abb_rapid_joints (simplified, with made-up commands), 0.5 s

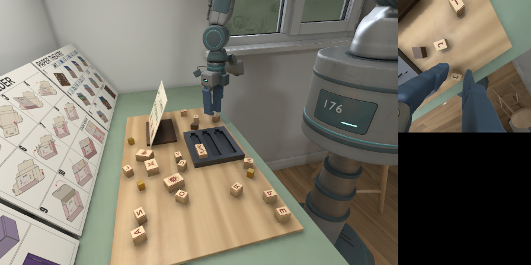R joints 49 50 117 1 13 -158, 335 -347 52, 0 0 -100, -95 -32 0, 34. Torso joints 299. Base. Camera 768 242 381, -44 -74 -51, -84 53 -4
MoveAbsJ [48.9,49.8,117.1,0.8,12.9,-158.1], v10, fine, tool0;
g_MoveTo 33.8;
Set_torso [299.4];
Set_base [0.0,0.0,0.0];

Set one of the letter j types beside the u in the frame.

MoveAbsJ [48.2,53.0,115.7,0.8,11.1,-157.2], v50, fine, tool0;
Set_base [0.0,0.1,0.0];
